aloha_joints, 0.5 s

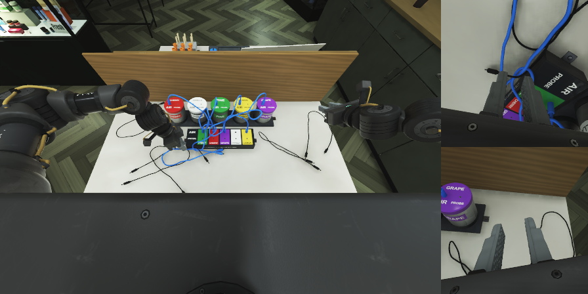R joints 84 81 -102 132 -27 -46 -86, 516 -415 267, 80 1 -60, 19 -95 25, 28. L joints 71 39 -90 117 -70 -14 90, 421 169 120, 0 -28 -96, 96 28 -8, 20. Torso joints 832. Base. Head 0 63. Camera 114 0 707, 46 0 -89, 0 -100 0
[1.237, 0.682, -1.565, 2.048, -1.219, -0.249, 1.567, 0.18, 1.458, 1.411, -1.782, 2.301, -0.474, -0.810, -1.497, 0.25, 0.832, 0.000, 0.000, 0.000, 0.000, 1.097]

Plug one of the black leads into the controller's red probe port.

[1.150, 0.571, -1.608, 1.958, -1.175, -0.329, 1.674, 0.18, 1.465, 1.412, -1.779, 2.295, -0.491, -0.811, -1.488, 0.25, 0.832, 0.000, 0.000, 0.000, 0.000, 1.097]
